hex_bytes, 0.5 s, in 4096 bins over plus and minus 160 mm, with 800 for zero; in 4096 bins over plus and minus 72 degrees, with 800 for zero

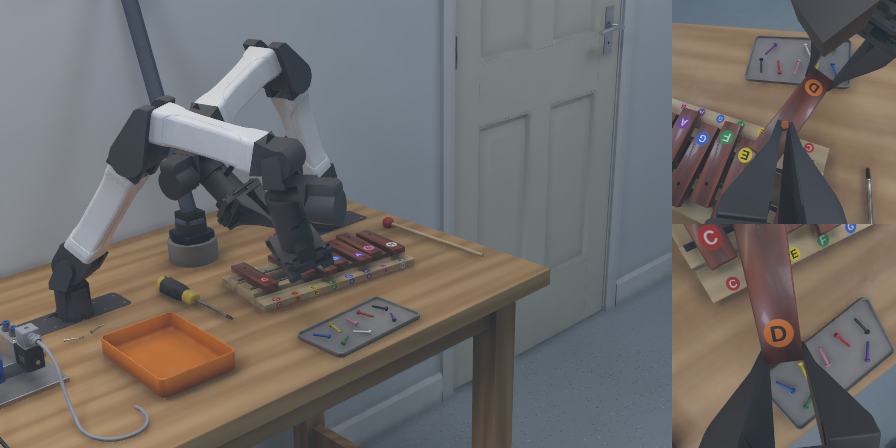R -88 691 1603, 17 93 33, 90 -28 33, 29. L -133 638 1685, 66 63 -40, -67 26 -70, 7. Camera 796, -1 36 93, 100 4 0

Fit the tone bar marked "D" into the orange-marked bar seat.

8137F07FC80980A805BF37D880980A7FA7E2802FFF
